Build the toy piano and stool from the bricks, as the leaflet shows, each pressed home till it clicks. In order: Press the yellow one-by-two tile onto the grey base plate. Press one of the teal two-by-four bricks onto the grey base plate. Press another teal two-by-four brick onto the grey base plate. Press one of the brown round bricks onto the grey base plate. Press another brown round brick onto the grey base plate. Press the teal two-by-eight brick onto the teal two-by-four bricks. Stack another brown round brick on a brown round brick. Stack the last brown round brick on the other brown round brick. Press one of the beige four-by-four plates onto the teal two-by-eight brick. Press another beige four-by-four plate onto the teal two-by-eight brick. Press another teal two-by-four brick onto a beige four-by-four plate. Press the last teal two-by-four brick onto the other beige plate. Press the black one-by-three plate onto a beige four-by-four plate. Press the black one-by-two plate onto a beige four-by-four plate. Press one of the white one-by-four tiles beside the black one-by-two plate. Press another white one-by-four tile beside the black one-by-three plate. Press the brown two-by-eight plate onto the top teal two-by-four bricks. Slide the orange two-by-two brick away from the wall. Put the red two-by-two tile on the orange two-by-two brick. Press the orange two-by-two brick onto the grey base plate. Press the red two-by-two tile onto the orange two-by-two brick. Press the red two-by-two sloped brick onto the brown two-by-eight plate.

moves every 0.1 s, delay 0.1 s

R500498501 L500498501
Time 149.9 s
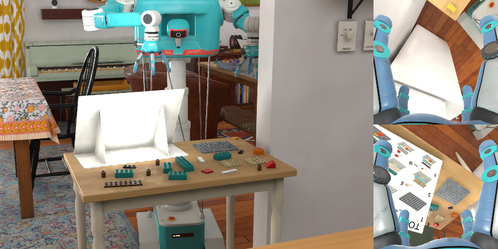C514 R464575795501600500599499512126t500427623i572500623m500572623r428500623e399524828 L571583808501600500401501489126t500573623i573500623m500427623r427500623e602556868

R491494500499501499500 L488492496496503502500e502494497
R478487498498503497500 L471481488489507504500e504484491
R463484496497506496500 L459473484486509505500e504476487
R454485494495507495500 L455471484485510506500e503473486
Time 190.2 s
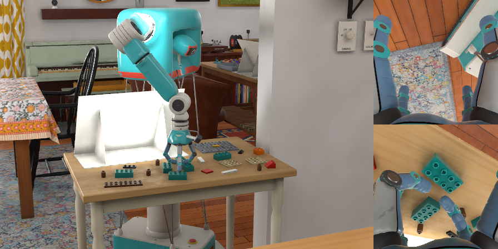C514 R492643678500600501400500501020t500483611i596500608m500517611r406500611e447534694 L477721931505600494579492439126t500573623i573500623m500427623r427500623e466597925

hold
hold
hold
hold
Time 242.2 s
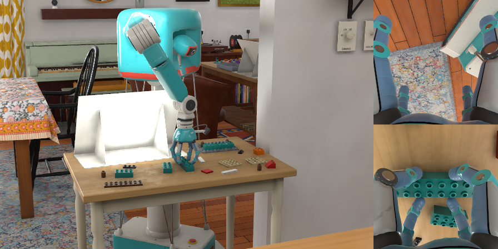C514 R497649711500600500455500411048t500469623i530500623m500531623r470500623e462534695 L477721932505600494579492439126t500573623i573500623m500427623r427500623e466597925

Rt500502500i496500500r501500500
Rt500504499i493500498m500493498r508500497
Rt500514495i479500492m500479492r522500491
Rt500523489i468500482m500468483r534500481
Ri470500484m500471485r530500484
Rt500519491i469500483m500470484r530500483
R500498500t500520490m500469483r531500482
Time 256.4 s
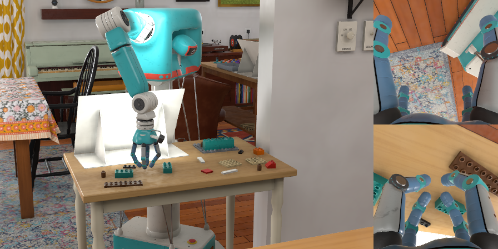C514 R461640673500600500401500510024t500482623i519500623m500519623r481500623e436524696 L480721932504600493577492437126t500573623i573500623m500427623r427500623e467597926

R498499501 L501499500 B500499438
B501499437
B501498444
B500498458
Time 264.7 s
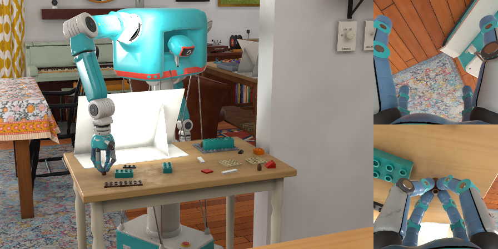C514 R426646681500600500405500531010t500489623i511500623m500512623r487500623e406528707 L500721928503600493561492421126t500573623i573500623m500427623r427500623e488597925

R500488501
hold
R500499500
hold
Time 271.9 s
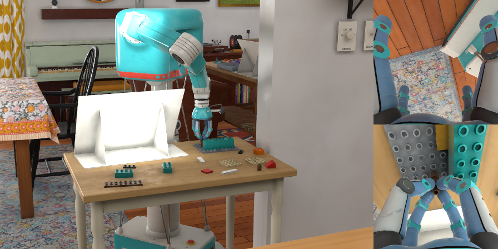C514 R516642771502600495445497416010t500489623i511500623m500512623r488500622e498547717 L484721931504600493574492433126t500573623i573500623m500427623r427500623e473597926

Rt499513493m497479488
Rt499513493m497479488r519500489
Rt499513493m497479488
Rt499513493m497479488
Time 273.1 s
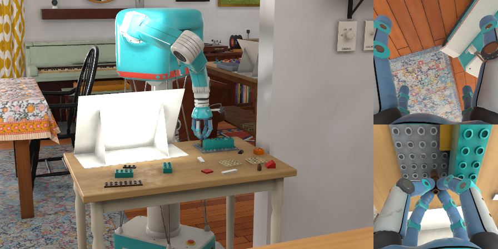C514 R516642771503600495454497411010t500489623i511500623m500512623r487500623e499545717 L484721931504600493574492433126t500573623i573500623m500427623r427500623e473597926

R500502500500492500500t499513492i483501490m497479487r519501489
R500502501500504500500t499513492i483501490m497479487r519501489
R500503500500514500500t499513493i483501490m497479487r519501489
R500504500500518500500t499513493i483501490m497479487r519501489
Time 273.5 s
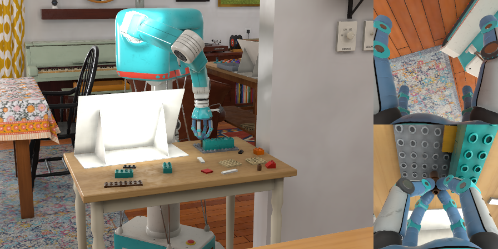C514 R516642771503600495459497409010t500489622i511500623m500512623r487500623e500545718 L484721931504600493574492433126t500573623i573500623m500427623r427500623e473597926

Rt499513493i483501490m497479487r519501489
R500504500501496500500t499513493i483501490m497479487r519501489
R500504500501489500500t499513493i483501490m497479487r519501489
R500503500500493500500t499513493i483501490m497479487r519501489
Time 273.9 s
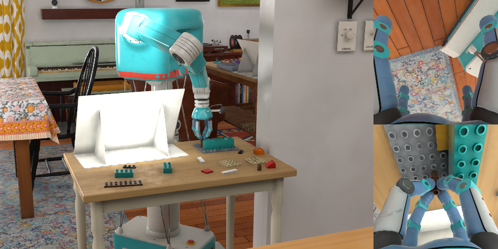C514 R516642771502600495449497414010t500489623i511500623m500512623r488500622e498547717 L484721931504600493574492433126t500573623i573500623m500427623r427500623e473597926

Rt499513493i483501490m497479487r519501489
Rt499513492i483501490m497479487r519501489
Rt499513492i483501490m497479487r519501489
R500502500t499513492i483501490m497479487r519501489
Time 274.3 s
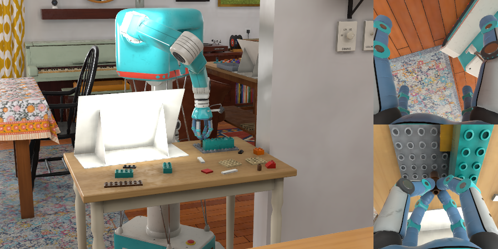C514 R516642771503600495454497411010t500489623i511500623m500512623r488500622e499546717 L484721931504600493574492433126t500573623i573500623m500427623r427500623e473597926

R500498500t499513493i483501490m497479487r519501489
R500497500t499513493i483501490m497479487r519501489
R501498501t499513493i483501490m497479487r519501489
Rt499513492i483501490m497479487r519501489
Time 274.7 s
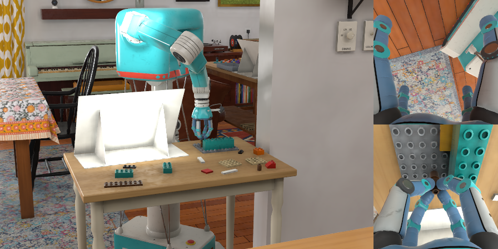C514 R516642771503600495454497411010t500489623i511500623m500512623r487500623e499546717 L484721931504600493574492433126t500573623i573500623m500427623r427500623e473597926

R501500501t499513492i483501490m496479487r519501489
R501501500500496500500t499513492i483501490m496479487r519501488
R500501500500490500500t499513493i483501490m496479487r519501489e505495503
R500502500t499513493i483501490m496479487r519501489
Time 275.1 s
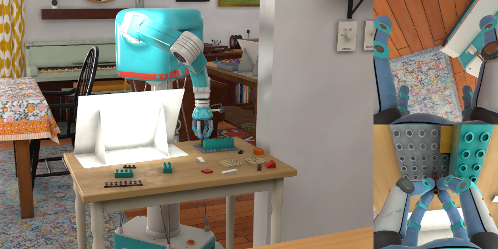C514 R517642771503600496456497410010t500489623i511500623m500512623r487500623e499546717 L484721931504600493574492433126t500573623i573500623m500427623r427500623e473597926

R500502500500504500500t499513493i483501490m496479487r519501489
R499503500500514500500t499513492i483501490m496479487r519501489
R499503500500518500500t499513492i483501490m496479487r519501489
R499503500500510500500t499513492i483501490m496479487r519501489
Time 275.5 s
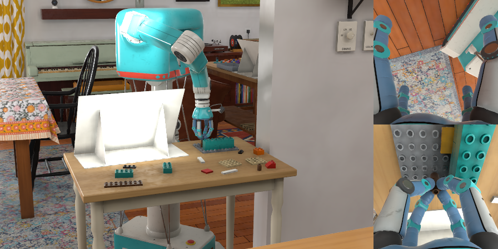C514 R517642772503600495453497412010t500489623i511500623m500512623r488500622e499546718 L484721931504600493574492433126t500573623i573500623m500427623r427500623e473597926

R499504500500496500500t499513493i483501491m496479488r519501490
R499503500500489500500t499513493i483501491m496479488r519501490
Rt499513493i483501490m497479488r518501490
Rt499513493i482501490m497479488r518501490
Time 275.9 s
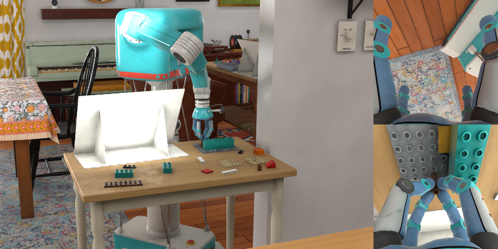C514 R517642771503600495452497412010t500489623i511500623m500512623r488500622e499546718 L484721931504600493574492433126t500573623i573500623m500427623r427500623e473597926

Rt499513493i482501490m497479488r518501490
Rt499513493i482501490m497479488r518501490
R499502500t499513493i482501490m497479488r518501490
R499498500t499513493i482501490m497479488r518501490
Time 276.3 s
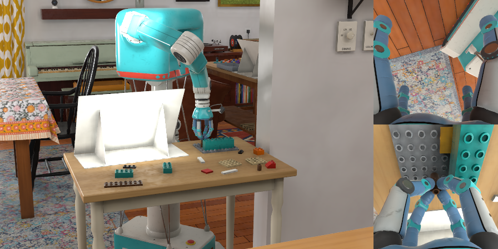C514 R517642772503600495454497411010t500489623i511500623m500512623r488500622e499546718 L484721931504600493574492433126t500573623i573500623m500427623r427500623e473597926

R499497500t499513493i482501490m497479488r518501490
R498498500t499514492i482501489m497479487r519501489
Rt499514492i482501489m497479487r520501488
R499500500t499514492i482501489m497479487r520501488
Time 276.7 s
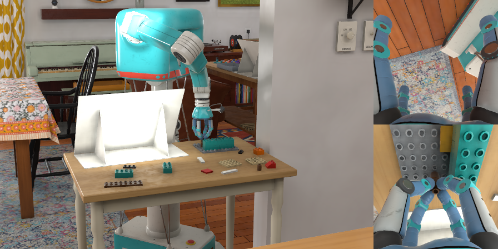C514 R517641772503600495454497411010t500489623i511500623m500512623r488500623e499546717 L484721931504600493574492433126t500573623i573500623m500427623r427500623e473597926

R500501500500496500500t499513492i482501489m496479487r519501489
R500501500500490500500t499513492i482501489m496479487r519501489
R499501500t499513492i482501489m496479487r519501489
R499501500500504500500t499513492i482501489m496479487r519501489
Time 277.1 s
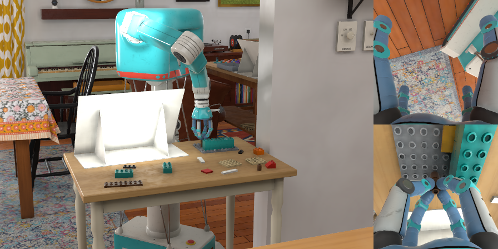C514 R516642771503600495460497409010t500489623i511500623m500512623r488500623e499545718 L484721931504600493574492433126t500573623i573500623m500427623r427500623e473597926

R500502500500513500500t499513492i482501489m496479487r519501489
R500502499500518500500t499513492i482501489m496479487r519501489e496507499
R499502500500511500500t499513492i482501489m496479487r519501489
R500501500500496500500t499513492i482501489m496479487r519501489
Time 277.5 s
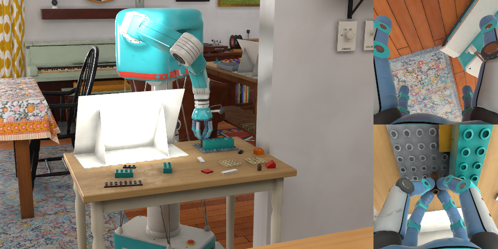C514 R516643771502600495448497415010t500489623i511500623m500512623r488500623e498547717 L484721931504600493574492433126t500573623i573500623m500427623r427500623e473597926

R500500500500489500500t499513493i482501489m496479487r519501489
Rt499513493i482501489m496479487r519501489
Rt499513493i482501489m496479487r519501489
Rt499513493i483501489m496479487r519501489
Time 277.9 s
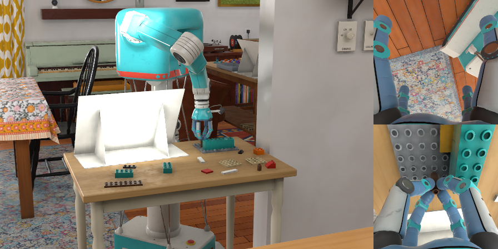C514 R516643771503600495453497412010t500489623i511500623m500512623r488500623e499546718 L484721931504600493574492433126t500573623i573500623m500427623r427500623e473597926

Rt499513493i483501489m496479487r519501489
R499501500t499513492i483501489m496479487r519501489
R499504500t499513493i483501490m496479487r519501489
R499505500t499513493i483501490m496479487r519501489
